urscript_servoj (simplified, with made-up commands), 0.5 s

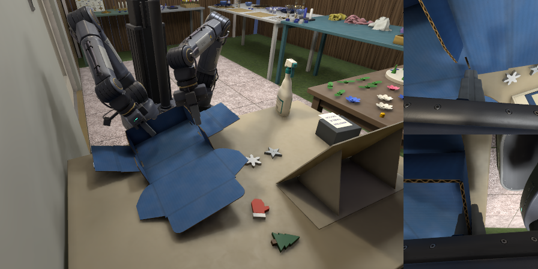R joints -7 -4 -25 123 13 55 -108, 334 -234 672, 17 49 -86, -98 17 -9, 2. L joints -39 45 16 70 -40 79 31, 468 -106 742, 28 8 -96, 47 85 21, 0. Torso joints 166. Base. Camera 1108 -508 1186, -70 45 -55, 56 83 -2
right: servoj([-0.1183, -0.0713, -0.4332, 2.1464, 0.2223, 0.9606, -1.8855])
right: rq_move(249)
left: servoj([-0.6894, 0.7872, 0.2720, 1.2299, -0.6958, 1.3760, 0.5418])
left: rq_move(255)
set_torso([0.166])
set_base([0.000, 0.000, 0.0000])

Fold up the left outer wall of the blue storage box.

right: servoj([-0.1175, -0.0683, -0.4354, 2.1435, 0.2277, 0.9675, -1.8902])
right: rq_move(255)
left: servoj([-0.6661, 0.3433, 0.3080, 1.8602, -0.8051, 1.1055, 0.5600])
left: rq_move(254)
set_base([0.000, 0.000, 0.0001])
